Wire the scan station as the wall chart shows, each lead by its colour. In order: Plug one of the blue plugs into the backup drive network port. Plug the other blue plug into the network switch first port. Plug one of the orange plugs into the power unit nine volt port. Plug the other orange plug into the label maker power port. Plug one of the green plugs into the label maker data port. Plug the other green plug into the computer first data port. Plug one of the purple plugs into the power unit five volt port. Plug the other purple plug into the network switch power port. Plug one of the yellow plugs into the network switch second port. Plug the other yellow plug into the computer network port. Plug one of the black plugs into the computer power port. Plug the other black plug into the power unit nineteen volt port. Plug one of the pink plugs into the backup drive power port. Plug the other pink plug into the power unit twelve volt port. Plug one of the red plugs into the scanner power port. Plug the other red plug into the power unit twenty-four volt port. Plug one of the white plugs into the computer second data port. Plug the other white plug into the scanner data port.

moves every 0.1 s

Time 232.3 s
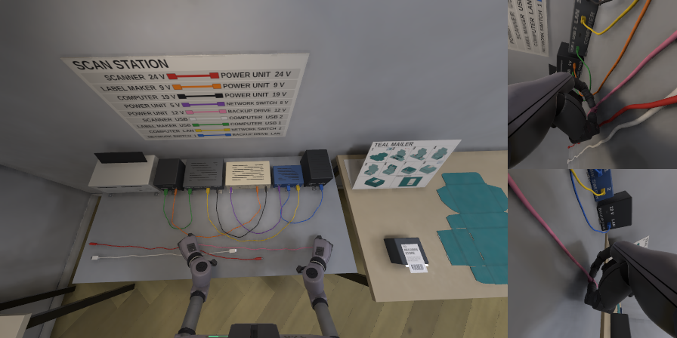C566 R589732245564577506507487599001t516534608i522556609m505544565r488541558l473538553e561643159 L417732247436577499518514403000t515464608i522443610m505455564r488458557l473461552e448645162 E500566

R500494500t501508497i500493496l500501500 L500495500t501492496i499507495
R500489500t501511494i499489493m500500499r500501500l500501499 L500489500t502489494i499511493r500500501
R500482500t501511495r500501499 L500482500m500500499r500500498l500500499
R500478500t502512495i499488493m500500498r500501498l500501499 L500478500t502489495m500499498
R500475500l500501499 L500475500r500499498
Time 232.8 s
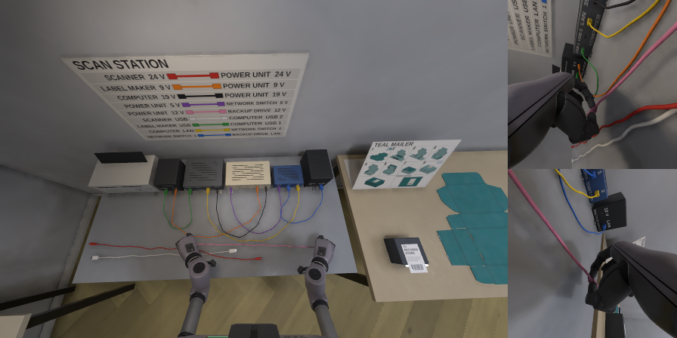C566 R589725245563577506507487599000t514535608i522556610m505544564r488543557l472539552e560641155 L417726247436577499518514403000t515464608i522443609m505455564r488458557l472460552e449643159 E500566

R500475499t503514494i499486491 L500475501500500501500t503487494i499512493l500499499
R500480500t503513494i499487491m500501499 L500480500t504485493i499515491
R500485501t504515492i499485489 L500485501t504483491i499517489
R500491501t503511495i499488492l500500499 L500491500t503487493i499514491m500500499r500500499l500500499
Lt503489494i499512492
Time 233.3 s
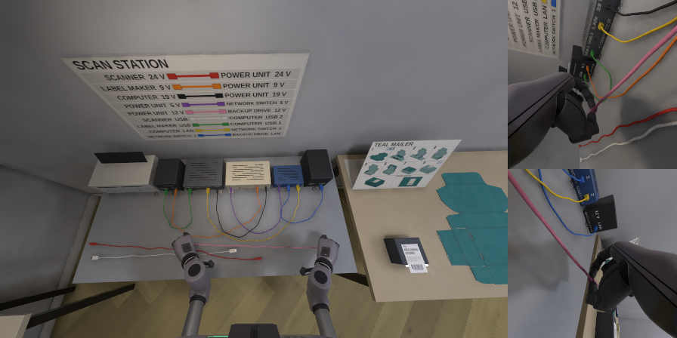C566 R589716245563577506507487599000t514535608i522556610m505545563r488543556l472540551e559638150 L417716247436577499518514403000t514463608i522443610m505455563r488457556l472460551e452640155 E500566

hold
hold
R500500500
hold
hold
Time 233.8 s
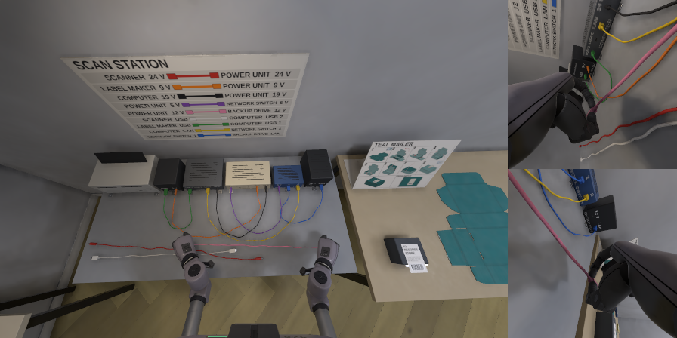C566 R589716245564577506507487599000t514535608i522556610m505545563r488543556l472540550e559638150 L417716247436577499518514403000t515463608i522443610m505455562r488457555l472460550e452640155 E500566

hold
B500495500
B501482500
B501465500
B502450500
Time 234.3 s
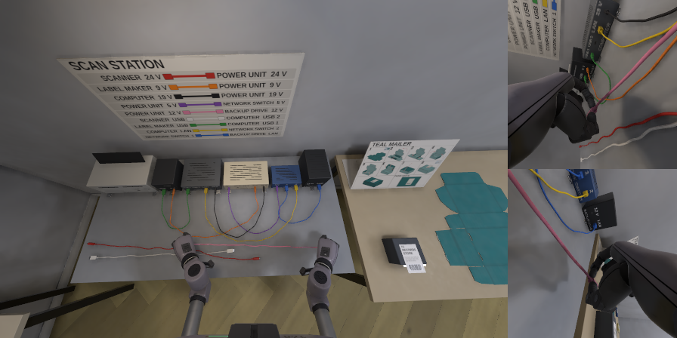C566 R588716245563577506507487599000t514535608i522556610m505545563r488543556l472540550e561638150 L416716247435576499518514403000t515463608i522443610m505455562r488457555l472460550e454640155 E500566

B502443500
B502444500
B501451500
B501464500
B501480500
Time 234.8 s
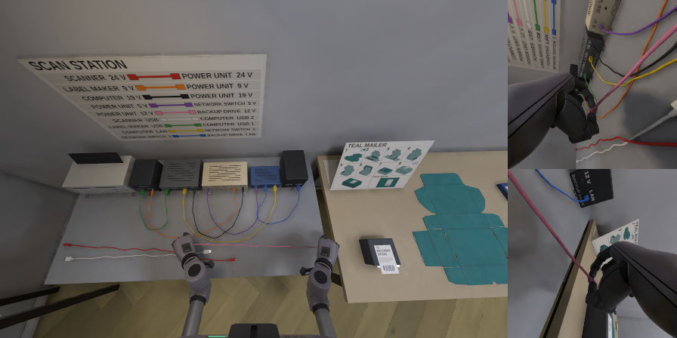C566 R589716245564577506507487599000t514535608i522556610m505545563r488543556l472540550e560638150 L417716247436577499518514403000t515463608i522443610m505455562r488457555l472460550e453640155 E500566

hold
hold
hold
hold
hold
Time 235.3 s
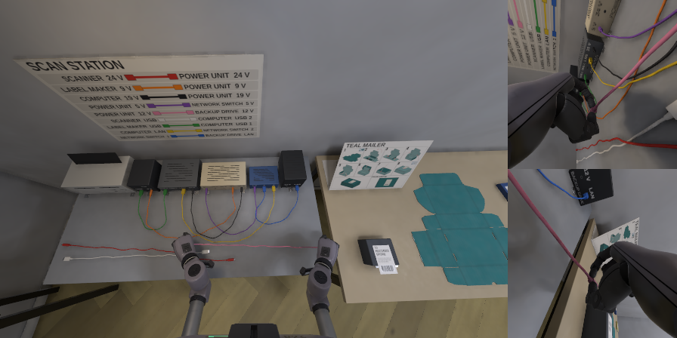C566 R589716245564577506507487599000t514535608i522556610m505545563r488543556l472540550e558638150 L417716247436577499518514403000t515463608i522443610m505455562r488457555l472460550e452640155 E500566

hold
Rt504511495i499487491
hold
R499500505498501501500 L499500504498500499500
R498500512494502502500 L496500511494499498500
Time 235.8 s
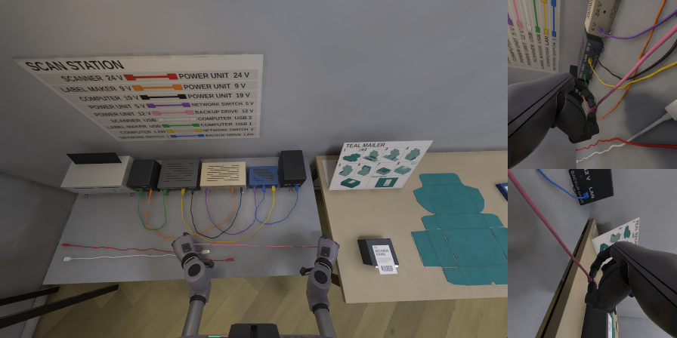C566 R589716245563577505507488599001t515535608i522556610m505545563r488543556l472540550e558638151 L417716247436577498518513403000t515463608i522443610m505455562r488457555l472460550e452641155 E500566

R494499525490503504500 L494499521490500496500
R490499536485503507500t503513494i499486490 L493498529486501494500t503488494i499513491
R482499540483497511500t503515492i499484488 L498498531484506491500t504485492i499516489
R474499540484489515500t504518491i499482487 L506498529483513488500t504483491i499518488
R469499532487480515500t504520489i499480484 L516499521487520487500t505481489i499520485
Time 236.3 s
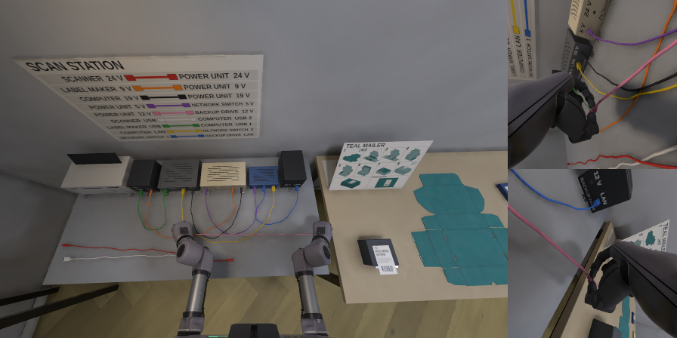C566 R582716261551585488503512599001t515535608i522556610m505545563r488543556l472540550e546647167 L416716259446582484510487401000t514463608i522443610m505455562r488457555l472460550e454647168 E500566

R468499521491475514500t505522487i499478482 L522500512491525488500t505479487i498521483
R468499511494472512500t505525485i498477480 L527500505495527489500t506476485i498523481
R469500507496471509500 L529499502498528490500
R468500505496470507500 L532499502501528490500
R468500503497470505500 L532499503504528491500t507478486
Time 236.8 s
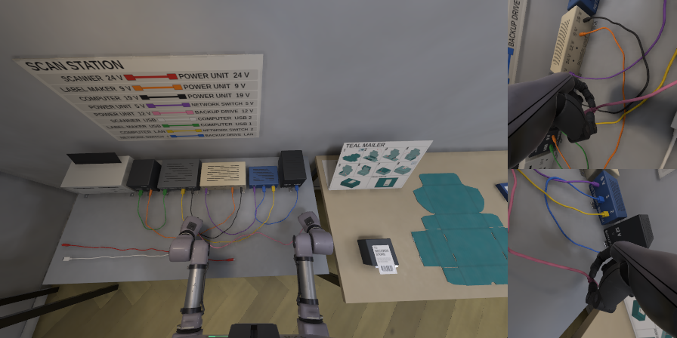C566 R565716269539592499454520587000t514536608i522556610m505545563r488543556l472540550e542648173 L430716264458591500461481410000t512461607i522444610m505455562r488457555l472460550e455647168 E500566

R471500508501470504500 L532500510506528493500
R475500517505470503500 L531500519508528495500
R480499528509471503500 L531499531510527496500
R485499537512473504500 L529499539512527496500
R489500543515474505500 L528500546513527496500
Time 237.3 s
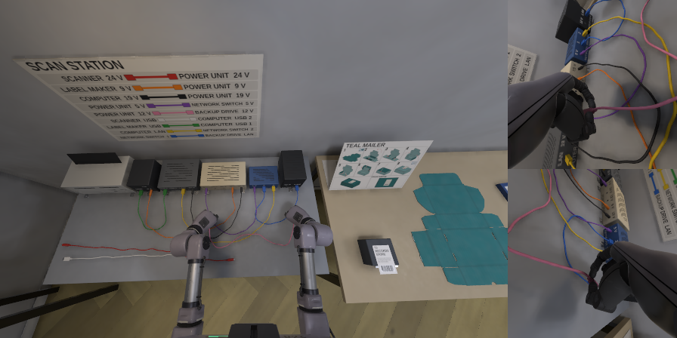C566 R552716278530593523419512558000t514536608i522556610m505545563r488543556l472540550e545651180 L445716274470592527426496433000t511460606i522444609m505455562r488457555l472460550e454649173 E500566

R492500549517475507500 L526500552514526496500
R494500548517479508500 L523500551514522496500t510479487
R497500544515482508500 L519500546512519496500
R499501535512487508500 L514501536509515496500
R501501527509490507500 L509501527507511497500
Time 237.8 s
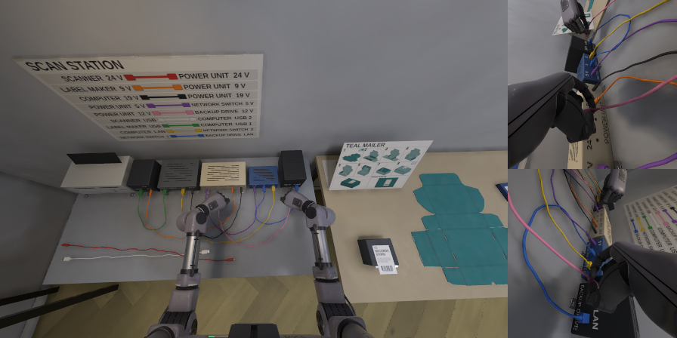C566 R547715302505584555403490523000t514536608i522556610m505545563r488543556l472540550e561654197 L459715300493583555406512469000t511460606i522444609m505455562r488457555l472460550e447654193 E500566

R501501517505494504500 L505501516504506498500
L502501506
Rt507522487i499478481 Lt511483491i499519485
Rt507518491i499481486m500500499r500501499 Lt510488494i499516488m500499499r500499499l500499499
Rt506513494i499485489m500500498r500501498l500501499 Lt509492497i499512492
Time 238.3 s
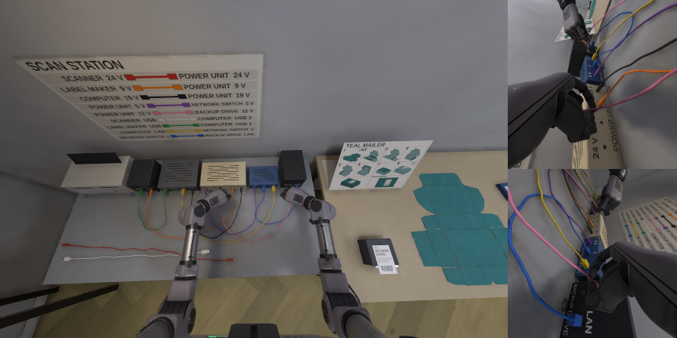C566 R547715308496580560403484516000t514535608i522556610m505545563r488543556l472540550e564654202 L461715306499580560404516477000t512461607i522444610m505455562r488457555l472460550e446655198 E500566

Rt505511495i499487491m500500499r500501499 Li499512491
Lm500501500r500500501l500501501
Rt502512494m500500501r500500501l500500501
hold
hold
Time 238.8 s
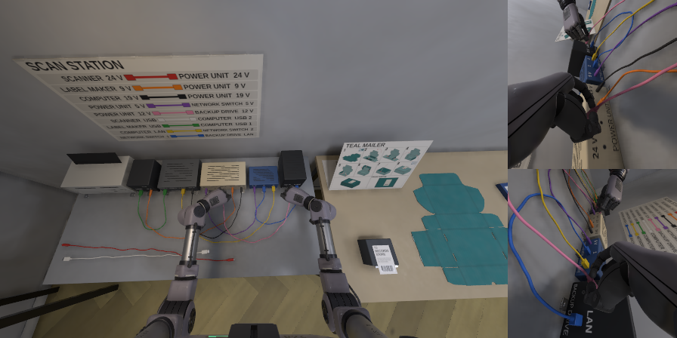C566 R547715308497580560403484516001t517534609i522555609m505545562r488544555l472541550e564654202 L461715306499580560404516477000t517464609i522444609m505455562r488456555l472460550e446655198 E500566

hold
Lt502488494i499511493m500500501r500501500
hold
hold
hold
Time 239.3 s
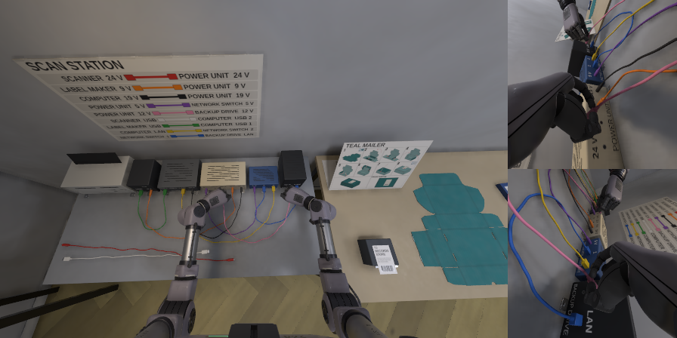C566 R547715308497580560403484516001t516535609i522555609m505546562r488544556l472541551e564654202 L461715306499580560404516477000t517464609i522444609m505455562r488457555l472460550e446655198 E500566

hold
hold
hold
R500507501502499500500 L500508501501502500500
R500515502505498500500 L499516502502503500500
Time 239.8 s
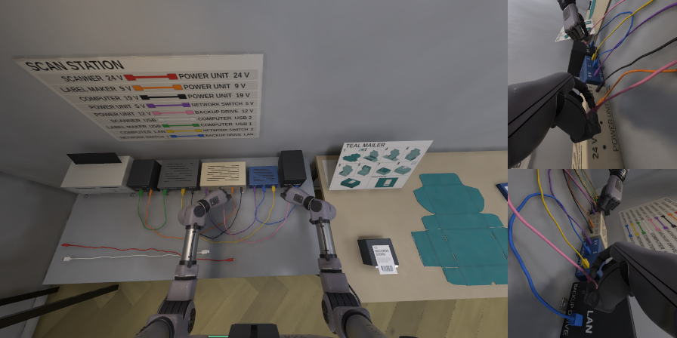C566 R547715308497580560403484516001t516535609i522555609m505546562r488544556l472541551e564654203 L461715306499580560404516477000t517464609i522444609m505455562r488457555l472460550e445655198 E500566

R501520503506498501500 L499521503502504500500
R500520504506497501500 L499522504502505500500
R500518505506497500500 L499520506502504500500t502486492
R500515507505498500500 L499517507502503500500t502484491i499514491
R500509508503499500500 L499511508502503500500t502488493i499510493
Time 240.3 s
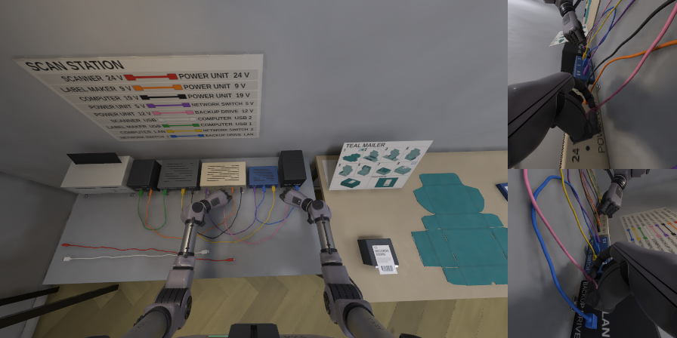C566 R547726311493573568402482509001t516535609i522555609m505546562r488544556l472541551e567654208 L461726309504578563403517485000t516464609i522444609m505455562r488457555l472460550e442655206 E500566

R500504508501499500500 L500505508
R500501507 L499501507i499511493
R500500505 L500500505
R500499504 L500499505
R499499504 L500498505
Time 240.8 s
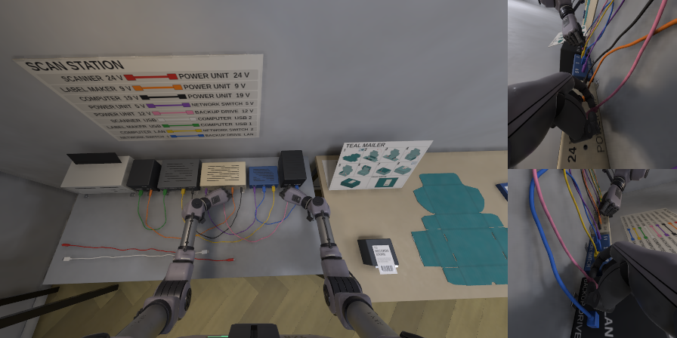C566 R547726314492572569402482508001t516535609i522555609m505546562r488544556l472541551e567653212 L461728312505577564402517487000t516464608i522443609m505455562r488457555l472460550e441654210 E500566

R500498505 L500498504
Rt502515493i499486490r500499500l500499500 L500497503
R501497504t502517491i499484488 L500496503t502487493i499512493
Rt503520489i499482486 L500495503t503484492i499514491
R500496504t503522487i499480484 L500495503t503482490i499516489
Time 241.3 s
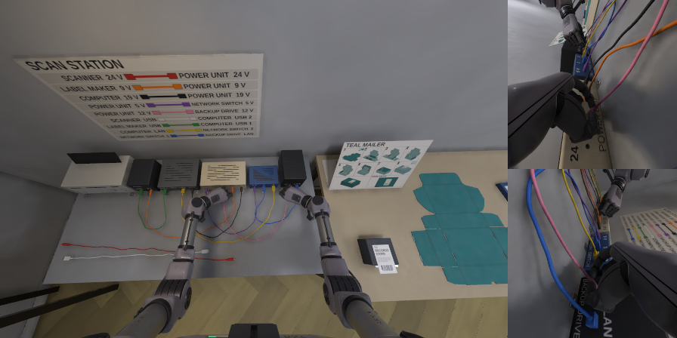C566 R547726315492572568402482508001t516535609i522556609m505546562r488543556l472540551e567653213 L460727312505577563402517487000t516464608i522443609m505455562r488457555l472460550e441654210 E500566

Rt504524486i499478482 L501496504t504480488i499518487
R500497505501500500500t504525485i498477481 L501497505t504477486i498520485
R500497506 Lt505475484i498522483
L500496506
hold
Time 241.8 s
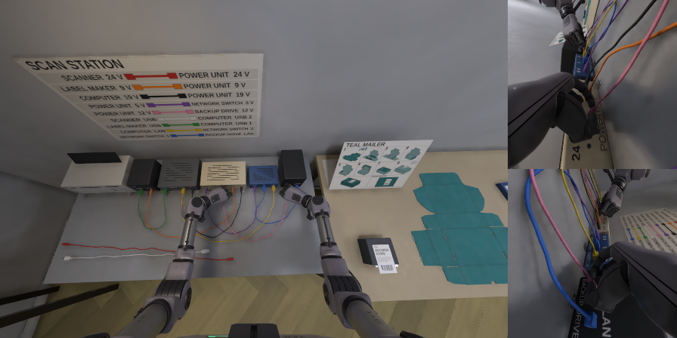C566 R547726315492572569402482508001t516535609i522555609m505546562r488543556l472540551e567653213 L460726312505577563402517487000t515464608i522443609m505455562r488457555l472460550e441654210 E500566

R500497506
hold
hold
R501497504
R501497502
R500497499
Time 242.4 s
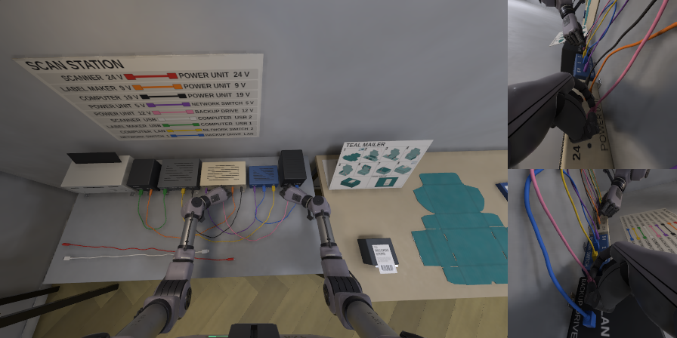C566 R547725315492572569402482508001t516535609i522555609m505546562r488543556l472540551e567653212 L460726312505577563402517487000t515464608i522443610m505455562r488457555l472460550e441654210 E500566

R500498498 L501497506
R500499499t504523485i499478482
Rt503519489i498482486m500500499r500501499l500501499
Rt503514493i499486490
Rt503511495i499488492
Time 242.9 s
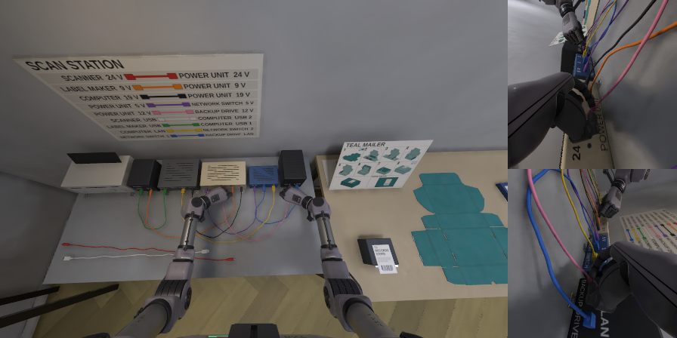C566 R547725314492572569402482508001t514535609i522556610m505546561r488544555l472541550e567654211 L460726313505577563402517487000t515464608i522443610m505455562r488457555l472460550e441654210 E500566

hold
Rm500500501r500500501l500500501
hold
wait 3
R500499503
R500498504
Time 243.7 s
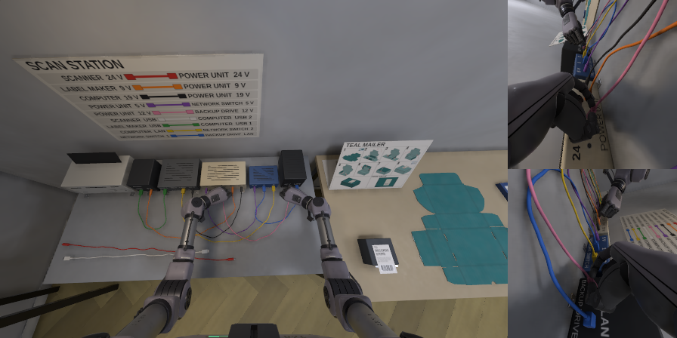C566 R547725314492572569402482508001t515535609i522555610m505546562r488544556l472541551e567654211 L460726313505577563402517487000t515464608i522443610m505455562r488457555l472460550e441654210 E500566

hold
hold
hold
R502501502
R503502502499500500500
R502502504
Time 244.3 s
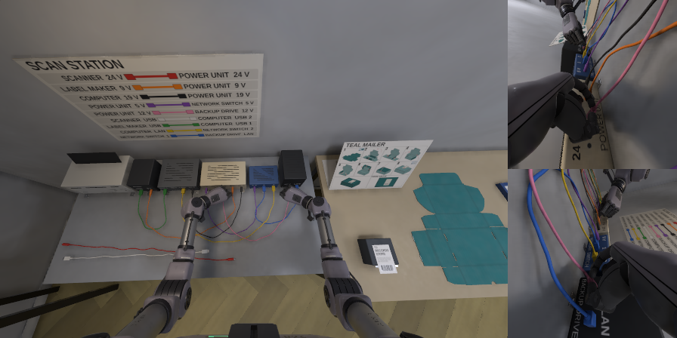C566 R547725314492572569402482508001t515535609i522555610m505546562r488544556l472541551e567653212 L460726313505577563402517487000t515464608i522443610m505455562r488457555l472460550e441654210 E500566

R501500505
R500499505
R501498506t503514493i499486490r500499500l500499500
R500498506t504517491i499484488
Rt504519489i499482486
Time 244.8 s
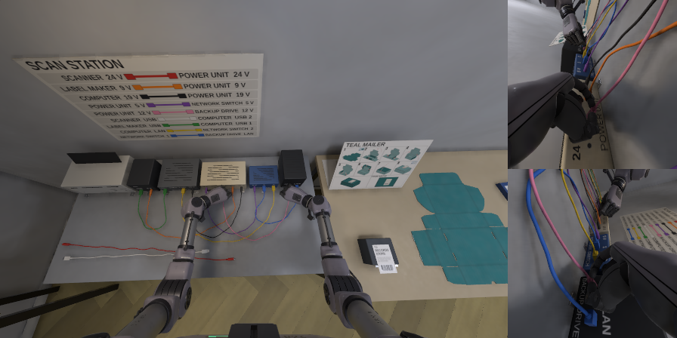C566 R547725315492573568402482508001t515535609i522555609m505546562r488543556l472540551e567653213 L460726313505577563402517487000t515464608i522443610m505455562r488457555l472460550e441654211 E500566

R500497505t505522488i499480484
R501497506t505524486i498478482
R500497506t505525485i498477481
R500496506
R500496506
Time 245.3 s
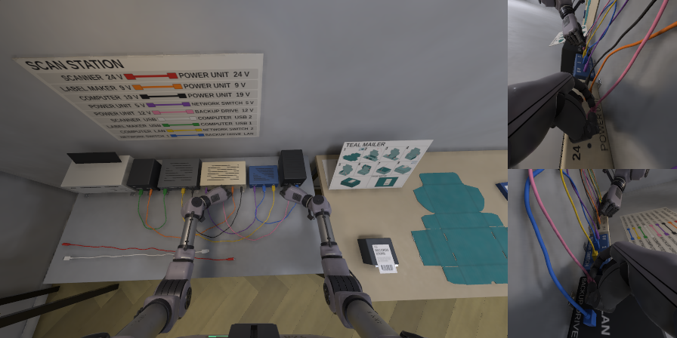C566 R547725315492573568402482508000t515535609i522555609m505546562r488543556l472540551e567653213 L460726313505577563402517487000t515464608i522443610m505455562r488457555l472460550e441654211 E500566

R501497507
R501497508
hold
hold
hold
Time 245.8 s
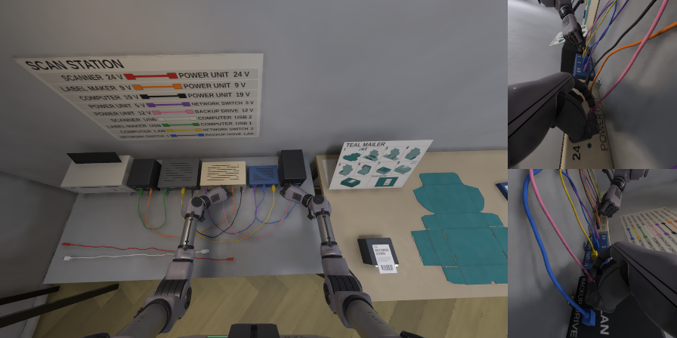C566 R547725315492573568402482508000t515535609i522556609m505546562r488543556l472540551e567653213 L460726313505577563402517487000t515463608i522443610m505455562r488457555l472460550e441654211 E500566

R499497513 L502495513
R498496519 L503493519
R498495520505500500500 L503492520
R499495519508501500500 L502492519
L502494516
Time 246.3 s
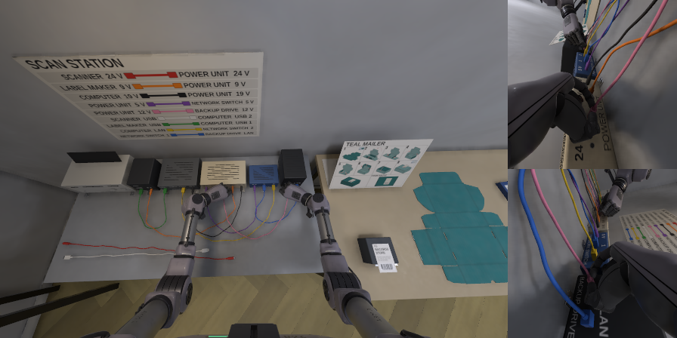C566 R546725318492570571402482508001t516535609i522555609m505546562r488543556l472540551e567653216 L461725315505578563402517487000t516464608i522443610m505455562r488457555l472460550e442654214 E500566

Rt504526483i498478483
R501495514502500500500
hold
hold
R501496511 L502495511
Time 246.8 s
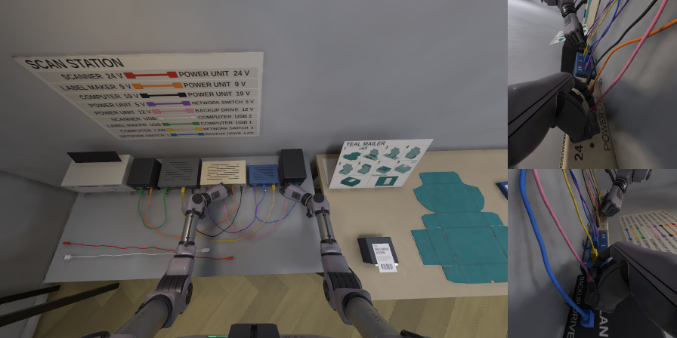C566 R546725318492569572402481507001t516535609i522555609m505546562r488543556l472540551e567653216 L461725315505578563402517487000t516464608i522443610m505455562r488457555l472460550e442654214 E500566

R501497508 L502496508
R501499504 L503498504
R501500502t503520488i499482488 L503499502t503480489i499518488
Rt501507497i499493497 Lt501493497i499507497
Rt500499500i500500499 L503499503t500501500i500499500
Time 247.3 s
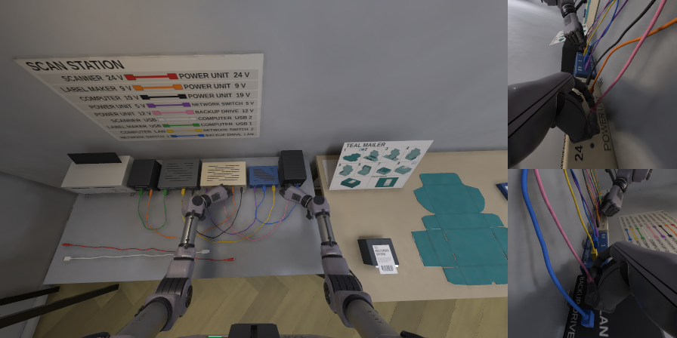C566 R546725317493568572402481507001t515535609i522555609m505546562r488543556l472540551e567653214 L461726314505577564402517487000t515464608i522444610m505455562r488457555l472460550e442654212 E500566

Ri500501500 L503499504
R501500504t500498500i500501500 Lt500501500i500498500
Ri500501500 Li500498500
R501498501t500497500i500503500 L501499500t500502500i500497500
R501491496i500503500 L501494498
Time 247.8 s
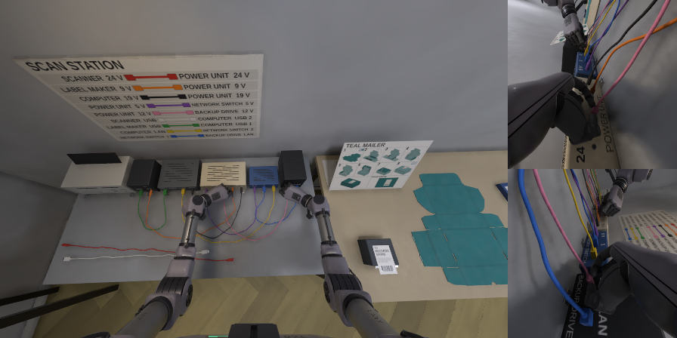C566 R547724318493568573402481507005t515532609i522559609m505546562r488543556l472540551e567653214 L461725315505577564402517487005t515468609i522440610m505455562r488457555l472460550e442654212 E500566

R501483492t500499500i500503500m500500501r500500501l500500501 L501488496t501501499
R500475484m500499504r500499504l500499503 L501482491m500501502r500501502l500501501
R500471479m500499506r500499505l500499504 L500478485t500499500m500501506r500501505l500501504
R500474478m500500506r500499505l500499504 L500477481r500503506l501502506
R500482482m500500506r500499505l500499504 L501480480t499500501m500500506r500502506l500502506
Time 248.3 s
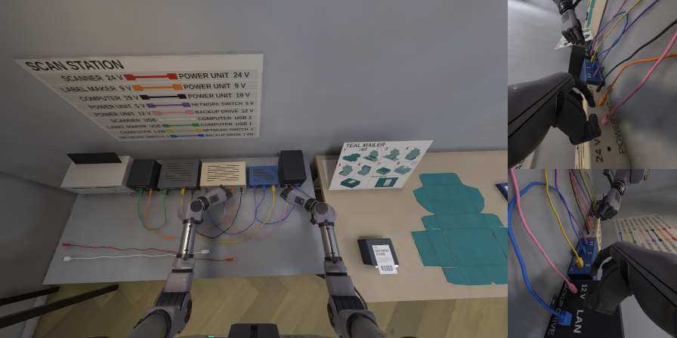C566 R547712309493569572402482507006t515531609i522561609m505545569r488541561l473539555e568654200 L461715309505577564402517487005t516467608i522439610m505456568r489460561l473462555e442655203 E500566

R500490490m500499505r500499504l500499504 L501483483m500500506r500501505l500501504
Rm500499504r500499504l500499503 L501489487r500500504l500500503
L500494494m500500503
Rt500501499 L500498498
Rl500500501
hold
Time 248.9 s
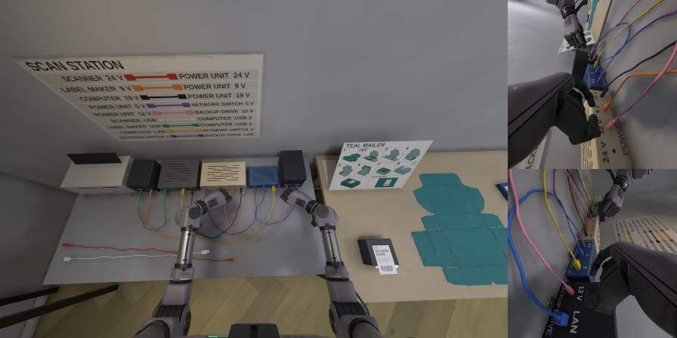C566 R547711307493568573402482507005t515532608i522561609m505544574r489540566l473538559e569654197 L462711304505577564402517487005t515468609i522439610m505456574r489460566l473462559e443654195 E500566

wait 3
R500500499
R500501498
R500501498
hold
hold
B500501500
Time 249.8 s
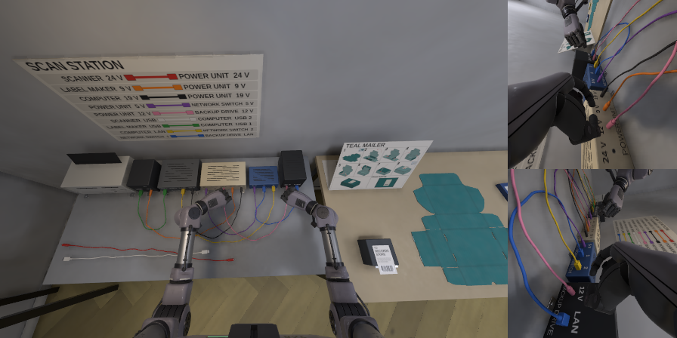C566 R547711307493568573402482507005t515532608i522561609m505544574r489540566l473538560e569654196 L462711304505577564402517487005t515468609i522439610m505456574r489460566l473462559e443654195 E500566

B500504500
B499511500
B498520500
B497529500
B496538500
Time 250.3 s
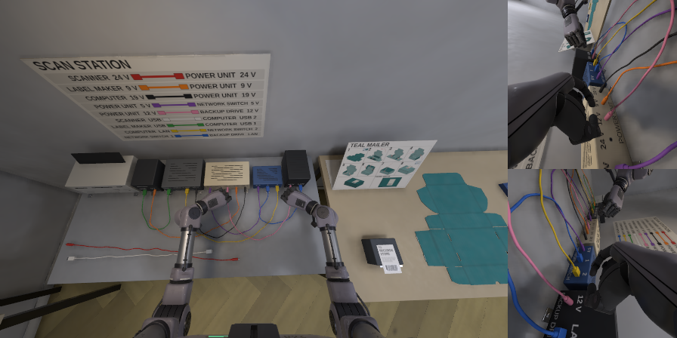C566 R547711307493568573402482507005t515532608i522561609m505544574r489540566l473538560e569654196 L462711304505577564402517487005t515468609i522439610m505456574r489460566l473462559e443654195 E500566

B495547500
B494554500
B494560500
B494564500
R500500500 B493568500
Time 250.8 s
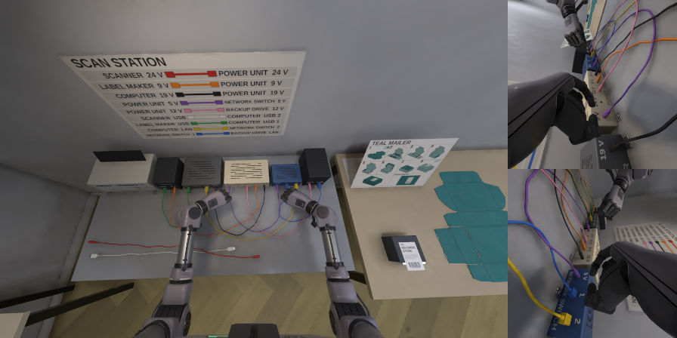C566 R547711307493568573402482507005t515532608i522561609m505544574r489540566l473538560e569654196 L462711304505577564402517487005t515468609i522439610m505456574r489460566l473462559e443654195 E500566

B493571500
B492574500
B493573500
B493572500
B493571500
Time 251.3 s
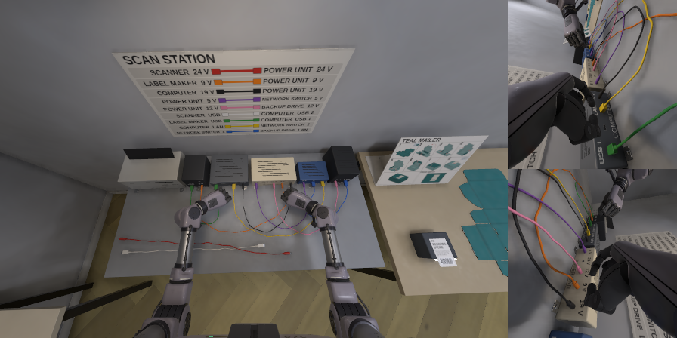C566 R547711307493568573402482507005t515532608i522561609m505544574r489540566l473538560e569654196 L462711304505577564402517487005t515468609i522439610m505456574r489460566l473462559e443654195 E500566

B493567501
B493563500
B494557500
B495550500
B496543500
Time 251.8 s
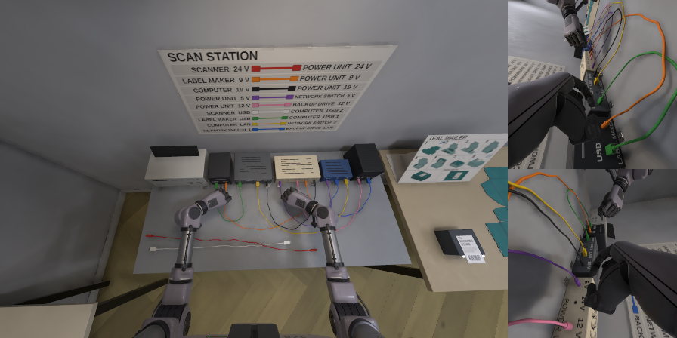C566 R547711307493568573402482507005t515532608i522561609m505544574r489540566l473538560e566654196 L461711304505577564402517487005t515468609i522439610m505456574r489460566l473462559e440654195 E500566

B497534500
B497527500
B498517500
B499508500
hold
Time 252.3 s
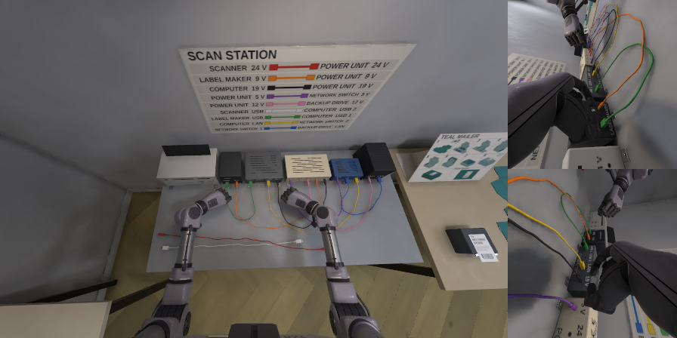C566 R547711307493568573402481507005t515532608i522561609m505544574r489540566l473538560e569654196 L461711304505577564402517487005t515468609i522439610m505456574r489460566l473462559e443654195 E500566

hold
hold
hold
hold
hold
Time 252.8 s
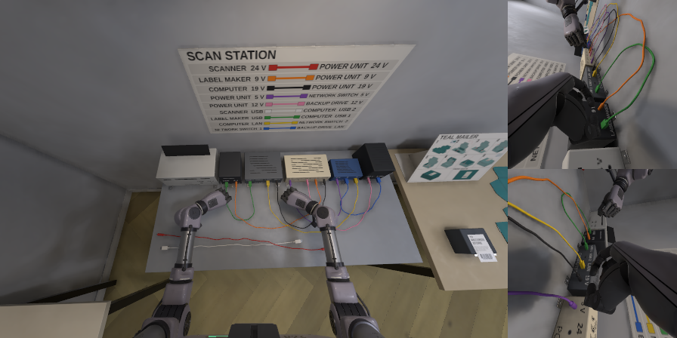C566 R547711307493568573402482507005t515532608i522561609m505544574r489540566l473538560e569654196 L462711304505577564402517487005t515468609i522439610m505456574r489460566l473462559e443654195 E500566

R504500496498505500500t500497500i500503500 L495500497498496502500t500503500i500497500
R509500491496510500500 L489500494495492504500
R514501485494516501500 L484501489492487505500
R517501482493520501500 L480501487491483506500i500499500
R520501479492524501500 L475501485489479507500
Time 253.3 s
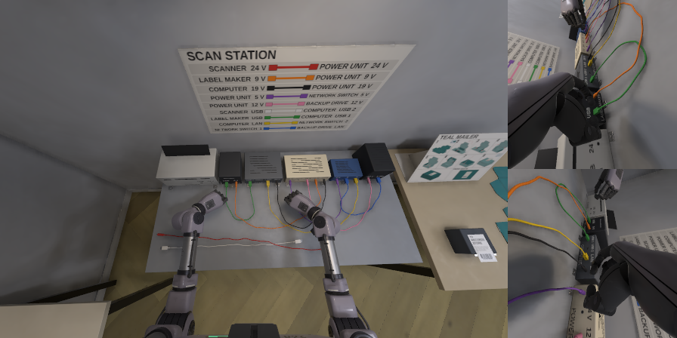C566 R553711301506574567406482528009t515529608i522564609m505544574r489540566l473538560e566653188 L455711300490583556405509470009t515471609i522436610m505456574r489460566l473462559e446654191 E500566

R523501476492527502500 L471502483488477507500
R525502474492529503500 L469502482488475506500
R525502473493529504500 L467502481489473505500
R525501472494530504500 L466501481490472505500
R525502472494529504500 L466502480492473505500
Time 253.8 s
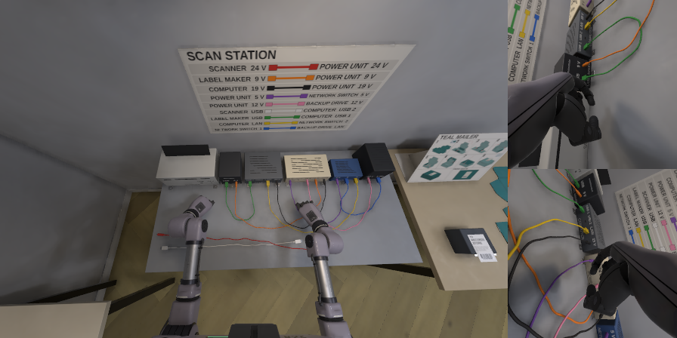C566 R567713286530584545436483575009t515529608i522564609m505544574r489540566l473538560e558650173 L436713289462589524431489429010t515471609i522436610m505456574r489460566l473462559e450653185 E500566

R524502470495529504500 L464502479494472505500
R524502468496529503500 L463502478496472506500
R522502466497528502500 L463502477499474507500
R520502467498526501500 L464502478501476507500
R517502466500523498500 L466502478503479507500
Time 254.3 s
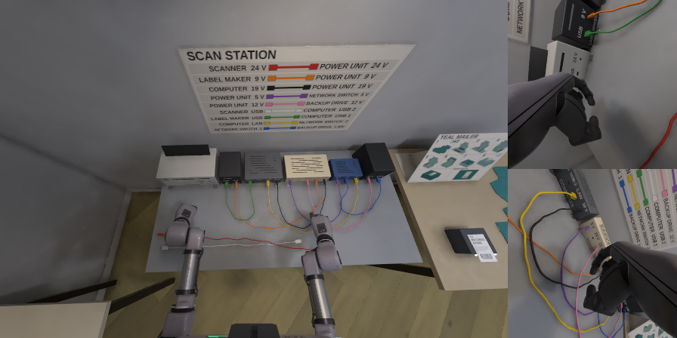C566 R579714269541588522478486597009t515529608i522564609m505544574r489540566l473538560e555645163 L417713277448586500470482406010t515471609i522436610m505456574r489460566l473462559e447651178 E500566

R514502464500521495500 L465502479505481507500
R511503462501518492500 L465502478505482507500
R510505461501517490500 L461503475508483506500
R509509460500515488500 L455503472513483506500
R506512464500513489500 L451505469516485506500
